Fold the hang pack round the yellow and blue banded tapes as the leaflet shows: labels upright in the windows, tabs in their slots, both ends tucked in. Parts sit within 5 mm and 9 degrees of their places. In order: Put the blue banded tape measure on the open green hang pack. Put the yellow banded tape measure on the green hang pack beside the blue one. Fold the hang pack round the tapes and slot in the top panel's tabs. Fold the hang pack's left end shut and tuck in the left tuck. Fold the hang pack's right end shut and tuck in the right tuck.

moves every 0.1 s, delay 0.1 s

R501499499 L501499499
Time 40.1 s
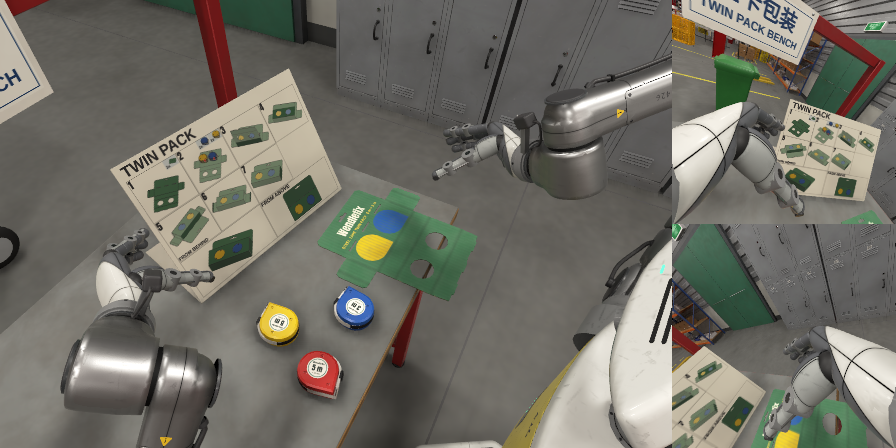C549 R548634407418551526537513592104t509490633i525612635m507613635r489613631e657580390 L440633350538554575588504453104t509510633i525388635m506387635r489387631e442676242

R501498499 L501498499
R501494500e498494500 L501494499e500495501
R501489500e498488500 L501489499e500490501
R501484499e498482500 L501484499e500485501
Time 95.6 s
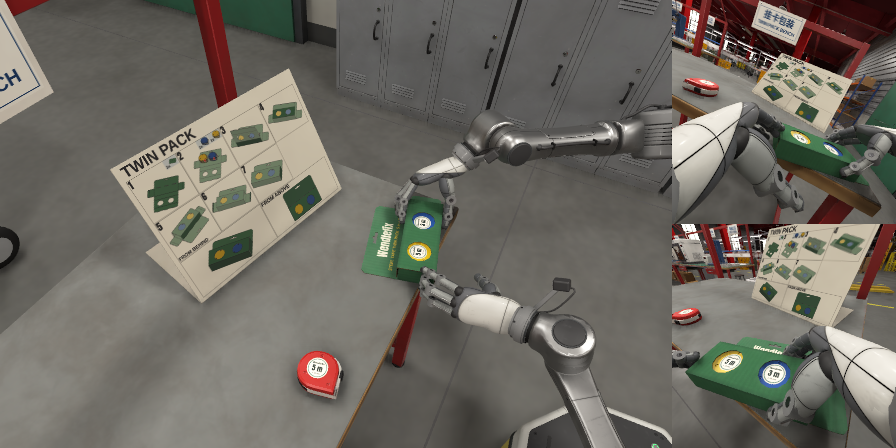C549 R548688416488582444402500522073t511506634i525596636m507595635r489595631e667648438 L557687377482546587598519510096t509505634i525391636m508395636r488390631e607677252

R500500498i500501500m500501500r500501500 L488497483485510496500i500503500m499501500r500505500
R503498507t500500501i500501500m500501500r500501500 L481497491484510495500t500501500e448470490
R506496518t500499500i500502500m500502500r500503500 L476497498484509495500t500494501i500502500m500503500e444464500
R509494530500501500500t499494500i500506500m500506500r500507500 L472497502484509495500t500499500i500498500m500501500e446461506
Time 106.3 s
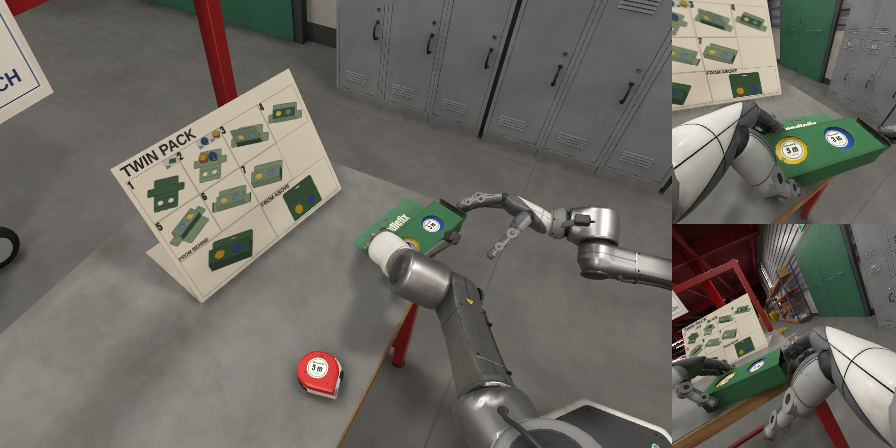C549 R576688409413542473462481591104t509490633i526612634m507613635r488613631e709682367 L535688393540582541571500429072t511493634i525405636m507405635r489405631e550621271

R499504497510499489500 Lt501463494
R498504497509499490500 Lt501464494
R497504497507499493500m499497501e496500513 Lt501464494
R498502498i499498501m499496501e498500511 L501500500500501500500t501464494
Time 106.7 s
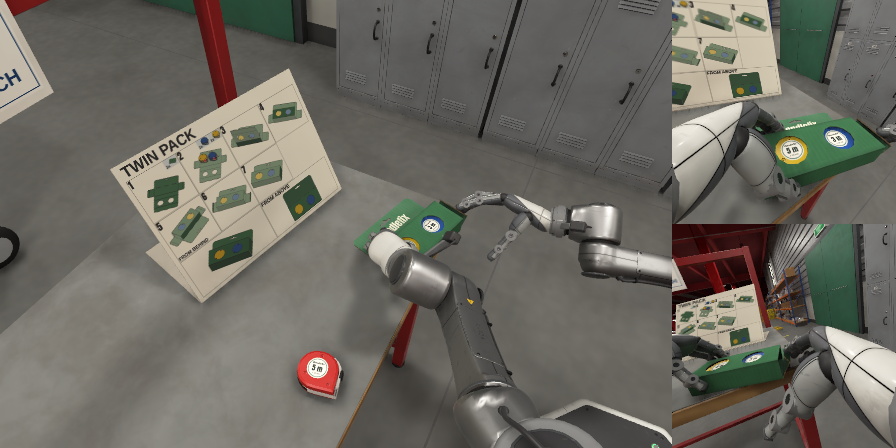C549 R576690409421558481459473587104t509490633i525614634m507615635r488613631e709682371 L535688393540582541571500430072t511493634i525405636m507405635r489405631e550621271

Ri499496501e499499507 Lt501464495
Ri499495501 Lt501463494
Ri498495501 Lt501463494
Ri498494502m501498500 Lt501463494m500511499
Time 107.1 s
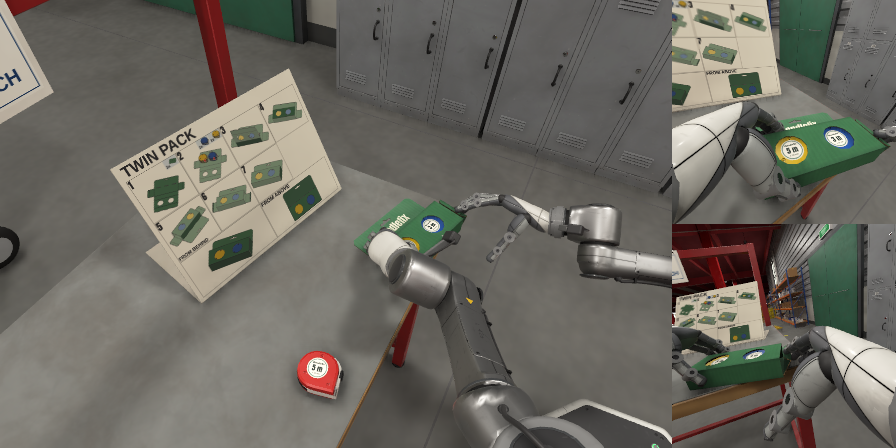C549 R575691409422560482458471586104t509490633i525613634m506612636r488613631e708682373 L535688393540582541571500429072t511493634i525405636m507405635r489405631e550621271

Ri498493502m501499500 Lt501463494
Ri499491502 Lt501463494
Ri499491502 Lt501463494
Ri499491502m501500500 Lt501463494
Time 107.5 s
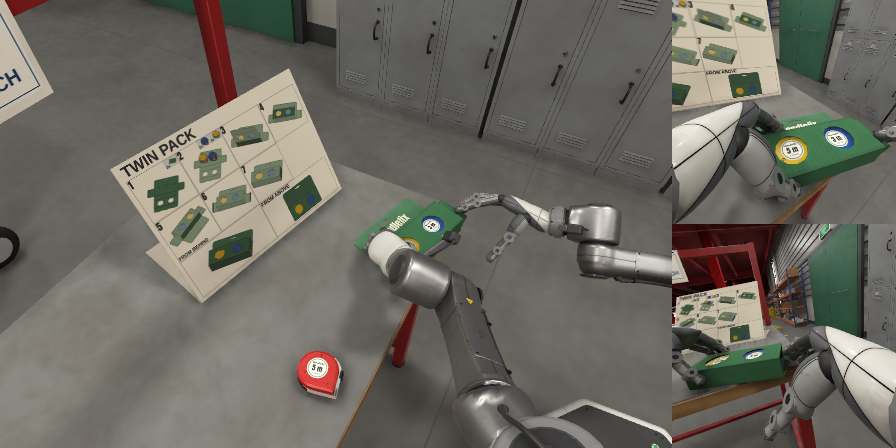C549 R575691409422560482458471586104t509490633i525610635m506612635r488613631e709682373 L535689393540582541571500429072t511493634i525405636m507405635r489405631e550621271

Ri498492502 Lt501463494
Ri498492502 Lt501463494
Ri498492502m501500500 Lt501463494
Rm502500500 Lt501463494
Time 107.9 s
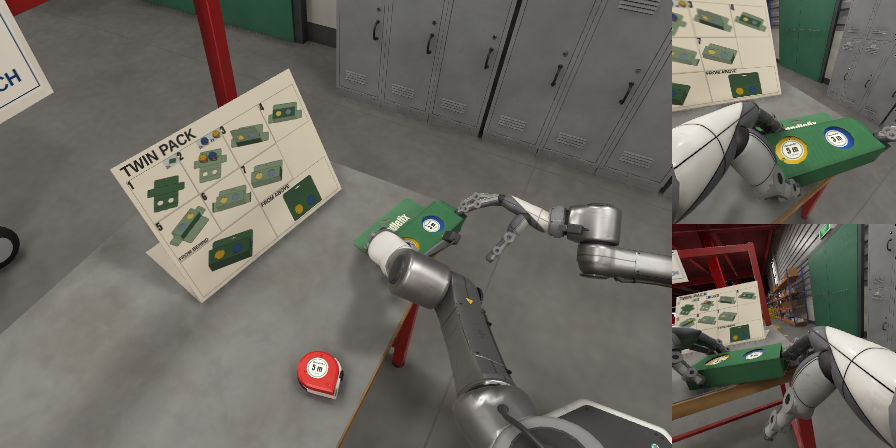C549 R575691409422560482458471586103t509490633i524606636m506612635r488613631e709682373 L535689393540582541571500429072t511493634i525405636m507405635r489405631e550621271

Ri499494501 Lt501463494
Ri499496500 Lt501463494
Ri499498500m501500500 Lt501463494
Ri499499500 Lt501463494
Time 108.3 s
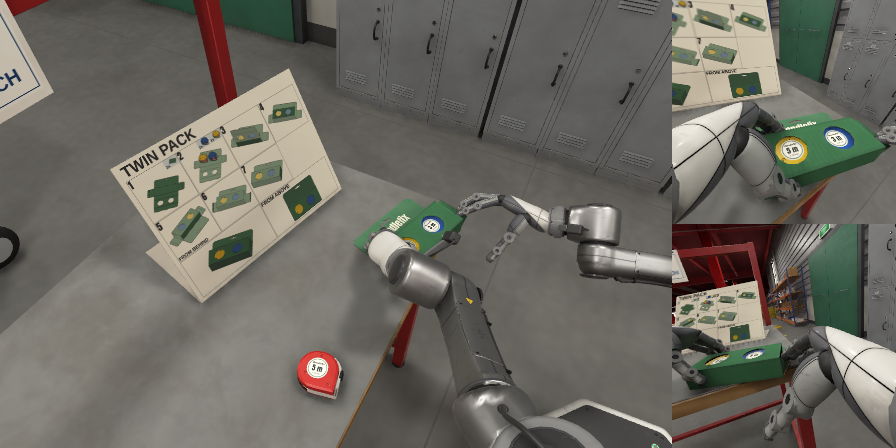C549 R575691408422561482458471586101t509490633i524602637m507612635r488613631e709682373 L535689393540582541571500429072t511493634i525405636m507405635r489405631e550621271

R500500499499500500500 Lt501463494
R500500499495500504500i499499500 Lt501463494
R499500498491500509500 Lt501463494
R499500497489500511500 Lt501463494
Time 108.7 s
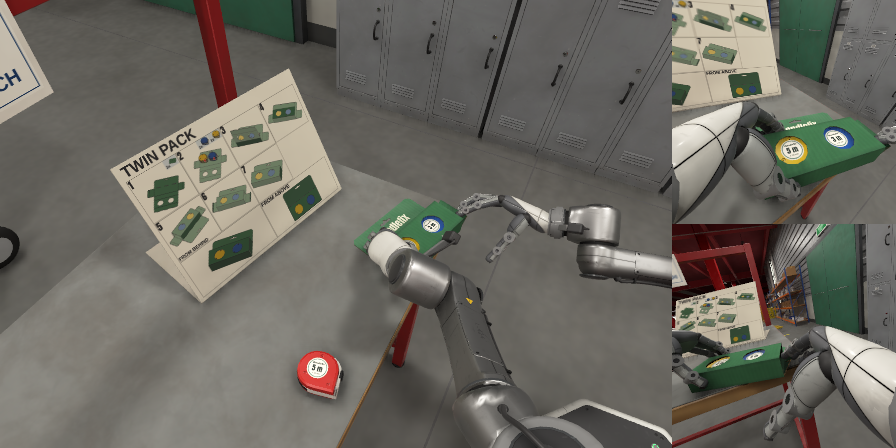C549 R575691408420556479459474587102t509490633i524603637m507613635r488613631e709682372 L535688393540582541571500429072t511493634i525405636m507405635r489405631e550621271

R498499497488500511500 Lt501463494
R498499497490500509500 Lt501464494
R498499498493500507500 Lt501464494
R499498498496499504500m501498501 Lt501463494
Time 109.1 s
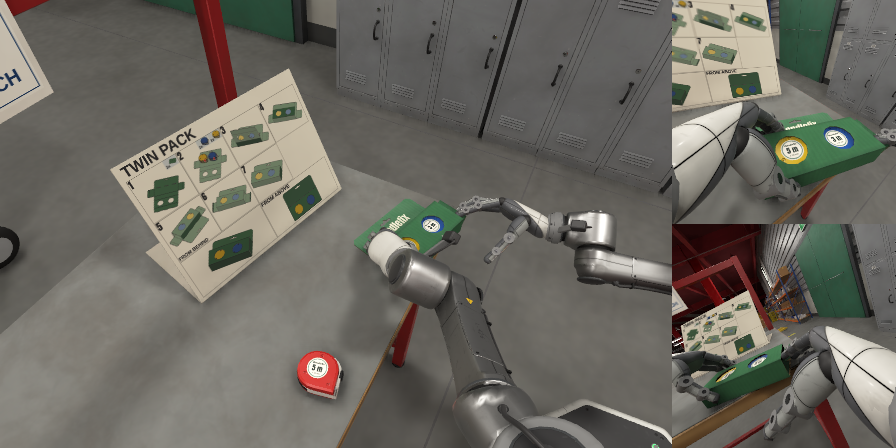C549 R574690407413540472463481591102t509490633i524603637m506614635r488613631e708682365 L535689393540582541571500429072t511493634i525405636m507405635r489405631e550621271

R499497498 Lt501464495
R499496498 Lt501464494
R499494498m502497501 Lt501463494
R498492498 Lt501463494
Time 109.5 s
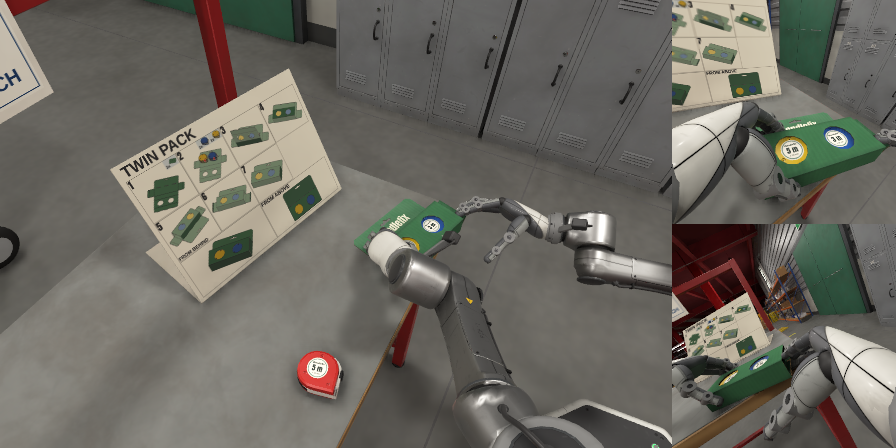C549 R574689407412537471463483591102t509490633i524603637m505614635r488613631e708682365 L535689393540582541571500429072t511493634i525405636m507405635r489405631e550621271

R498491497 Lt501463494
R498493496502499499500m504498500 Lt501464495
R497494496504499498500m504497500 Lt501464495
R496496496504499498500i501501500 L502500500t501463494
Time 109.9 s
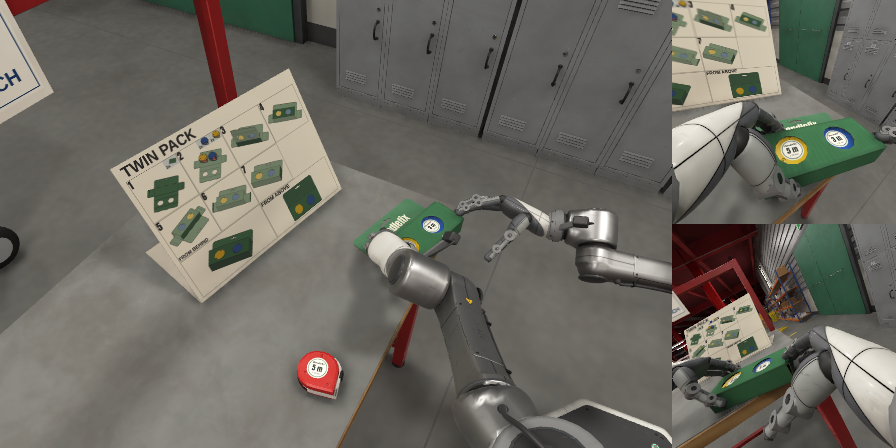C549 R573687406412539472463483591101t509490633i523602637m507612636r488613631e708682366 L535688393540582540570500429072t511493634i525405636m507405635r489405631e550620271

R495497495503499498500i501503499 Lt501463494
R497499496502500498500i501508498 Lt501464494
Ri501509498 Lt501464494
R500499498501499500500m500498501 Lt501464494
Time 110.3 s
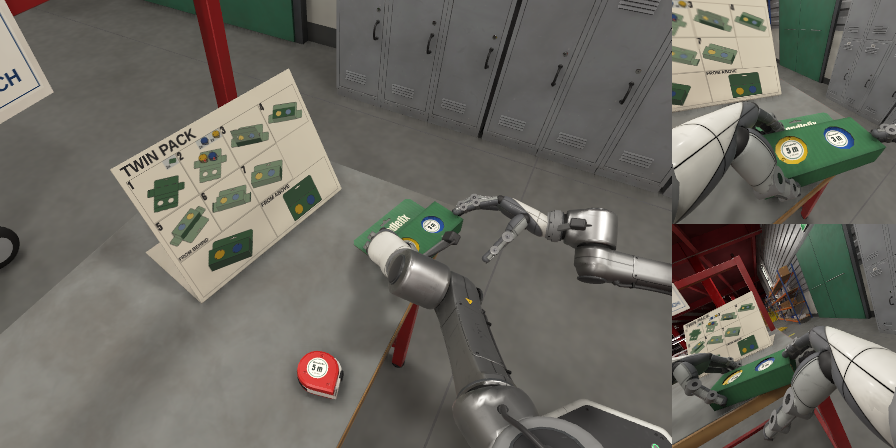C549 R572687405414543473463481591104t509490633i524608636m508613635r488613631e706682365 L535689393540582540570500429072t511493634i525405636m507405635r489405631e550620271

Rm500498501 Lt501464494
R501499500m500498501 Lt501464494
R507497506501496496500 Lt501464495
R514493513502492491500e521490568 Lt500464495
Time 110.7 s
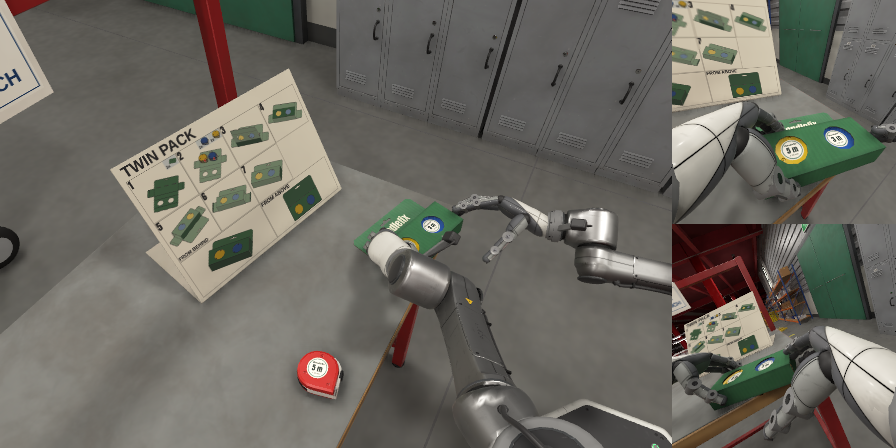C549 R572687405414543473461480590104t509490633i525612635m508612636r488613631e706682365 L535689393540582540570500429072t512493634i525405636m507405635r489405631e550620271

R519488518503491489500m499500500e524481584 Lt500466495i499519499
R521481520503491488500m499501499e521472584 L501500501500499500500t500465495
R521473521503491488500e517463584 L496500502500495500500t501464495i499520499
R520468520503491488500e513455581 L490499504500491500500t501463494
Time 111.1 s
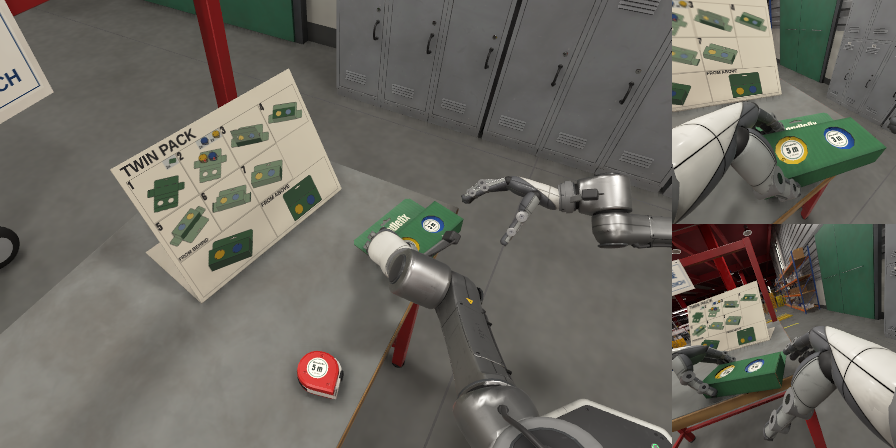C549 R581681413426558465448485584104t509490633i525612635m507612636r488613631e716675396 L535688393540582541571500430072t511493634i525405636m507405635r489405631e550621271

R517471517502492489500m500501500 L486499506500488500500t501463494
R513478513502494491500 L483499507501486500500t501463494
R507487507 L484499505501486500500t501463494
R503494501 L487499503500488500500t501463494
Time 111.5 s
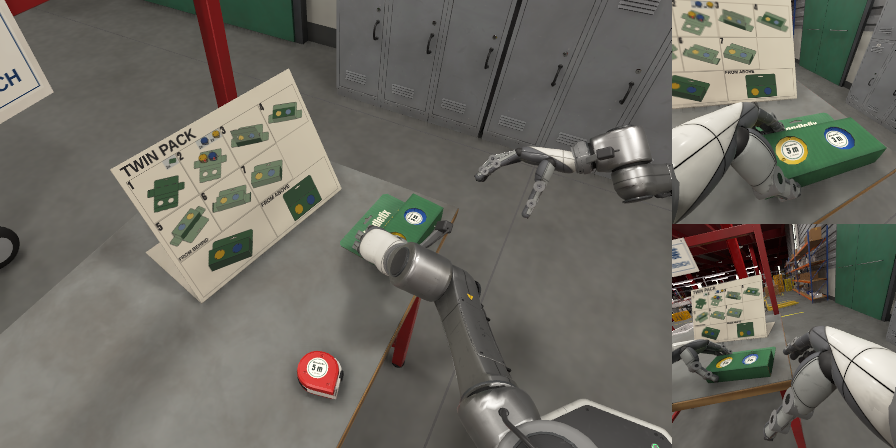C549 R588671420439569460438490578104t509490633i525612635m507613635r488614631e721657424 L528688396532582547583500444072t511493634i525405636m507405635r489405631e554628273

L492499501500493500500t501463494
L497499500t501463494
Lt501463494
Lt501463494
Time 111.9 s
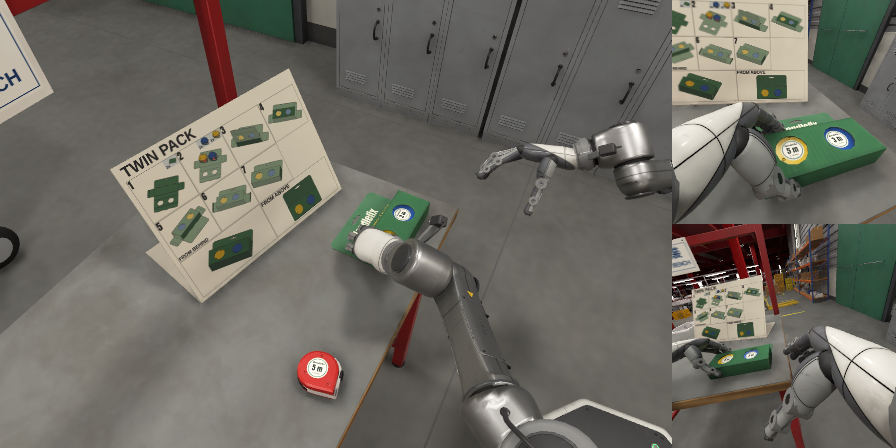C549 R588670420439569460438490578104t509490633i525612635m507613635r488613631e722656426 L525688397528582550587500451072t511493634i525405636m507405635r489405631e556632275

Lt500472497i499515499m500509499r499503500
Lt500490500i500505500m500503500r500501500
Lt500501500i500499500m500499500r500499500
hold
L501500499i500499500m500499500r500499500
Lt500499500i500499500m500499500r500498500
L501497499t500502500i500497500m500497500r500496500
L500488498t499507500i500493500m500494500r500492500
L499476496t499508500i500492500m500493500r500492500e491485495
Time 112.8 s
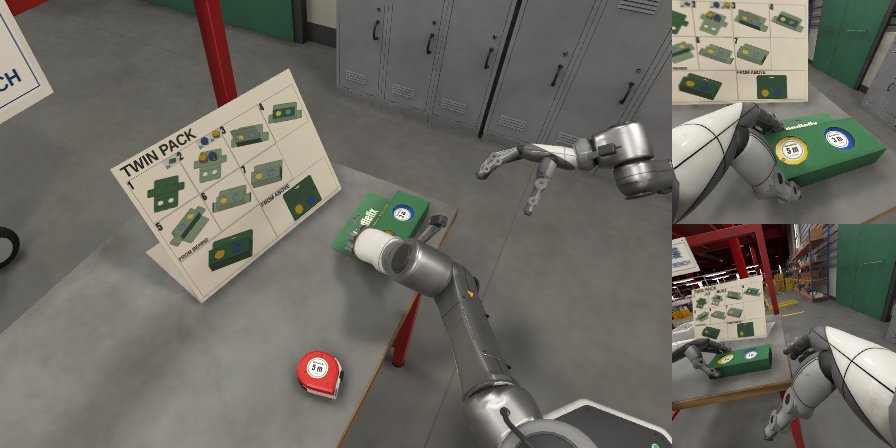C549 R588670420439569460438490578104t509490633i525612635m507613635r488614631e722656425 L525688397528582550587500451077t511496634i525402636m507402635r489402631e556632275

L498467493t499505500i499495500m499496500r499496500e487478492
L497462491t500501500i499499500e487475490
L495457490t500499500i500502500e486472489
L495455489e486469489
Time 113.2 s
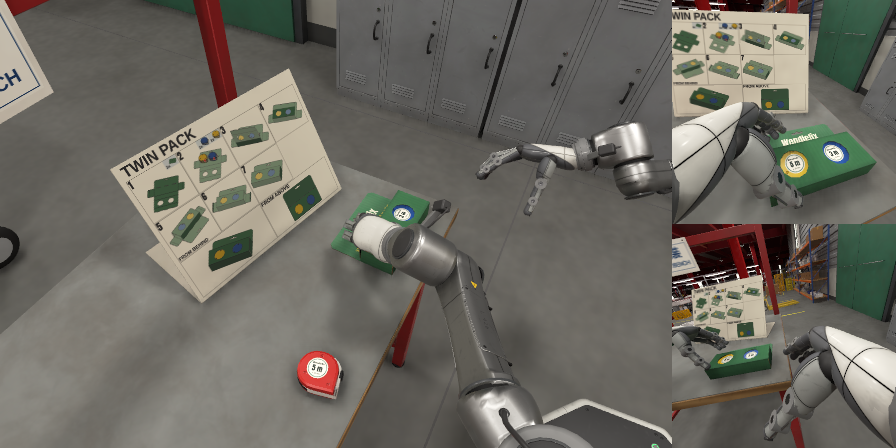C549 R588670420439569460438490578104t509490633i525612635m507613635r488614631e722656425 L524676395528582550587500451091t510503634i525395636m506396635r489396631e551624271

L496461490t500499500i500501500e489473490
L497469492e492478494
L499483495
hold
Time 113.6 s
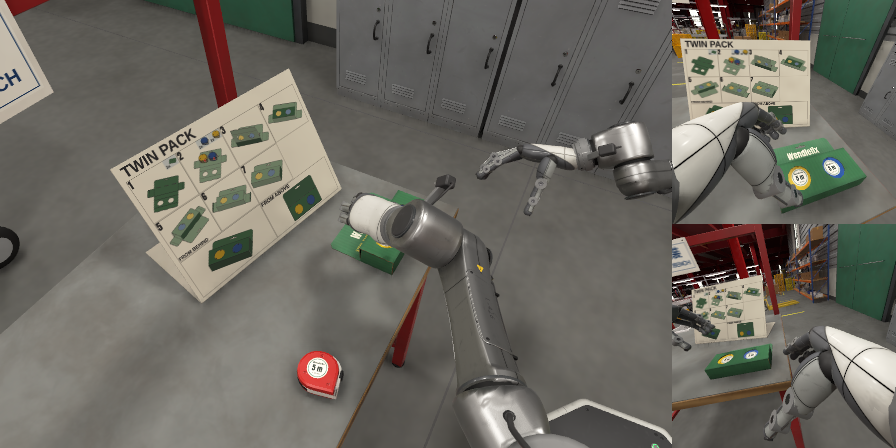C549 R588670420439569460438490578104t509490633i525612635m507613635r488613631e722656426 L522659392528582550587500451089t510502634i525397636m506396635r488396631e547613266

hold
L500499499
hold
L500499498
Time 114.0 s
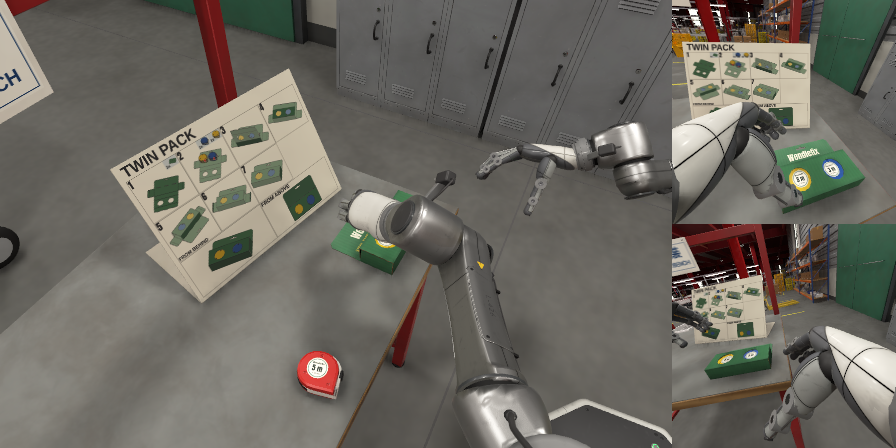C549 R588670420439569460438490578104t509490633i525612635m507613635r488614631e722656426 L521658391528582550587500451089t510502634i525397636m506396635r488396631e546612265

hold
L500499498
hold
hold
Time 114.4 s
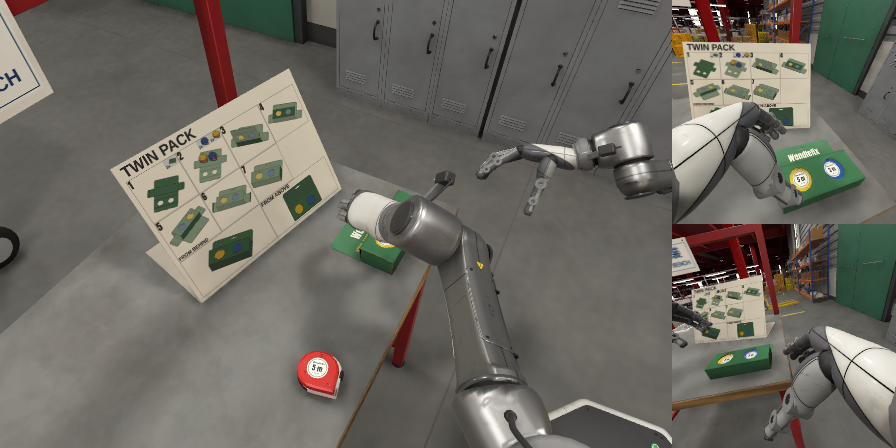C549 R588670420439569460438490578104t509490633i525612635m507613635r488614631e722656426 L521658391528582550587500451089t510502634i525397636m506396635r488396631e546612265

hold
hold
hold
hold
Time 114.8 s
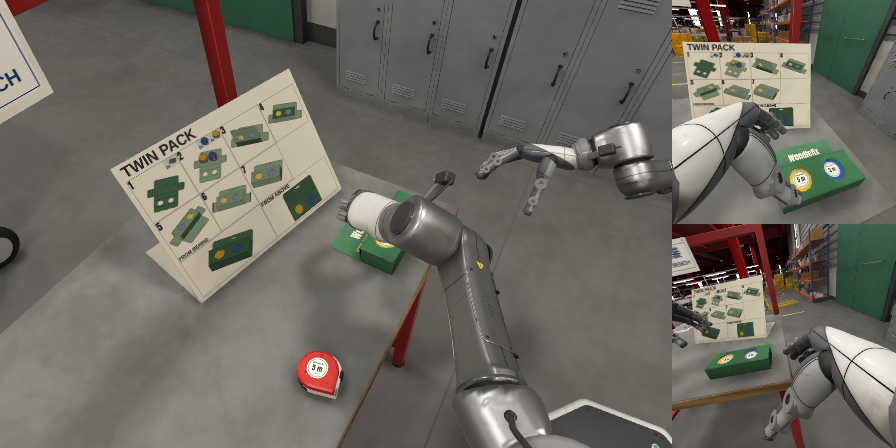C549 R588670420439569460438490578104t509490633i525612635m507613635r488613631e722656426 L521658391528582550587500451089t510502634i525397636m506396635r488396631e546612265

hold
hold
hold
hold
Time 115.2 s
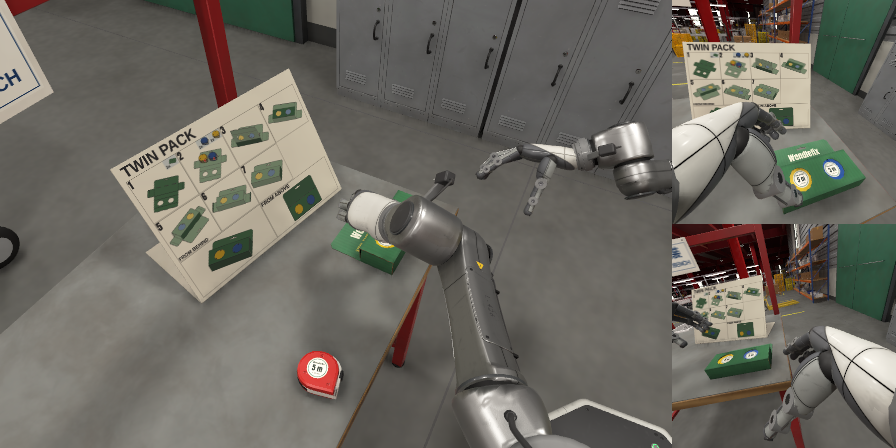C549 R588670420439569460438490578104t509490633i525612635m507613635r488614631e722656426 L521658391528582550587500451089t510502634i525397636m506396635r488396631e546612265

done
